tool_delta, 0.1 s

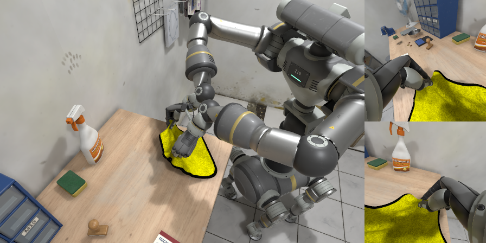R -59 637 614, -28 89 -35, -81 -2 59, 0, tips 13 31 105, 14 44 106, 5 37 53, -8 36 47, -18 35 42. L -36 630 477, -33 92 23, 49 -4 87, 0, tips 14 -30 105, 14 -42 105, 5 -38 53, -9 -36 47, -18 -35 43. Camera 1653, -1 71 71, 100 1 0

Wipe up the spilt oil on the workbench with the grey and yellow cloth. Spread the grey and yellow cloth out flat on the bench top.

R521536541502495507500t506540475i509463473m500499501r500500500l500500500 L523467538505505507500t504460476i509537473m500500500r500500500l500500500
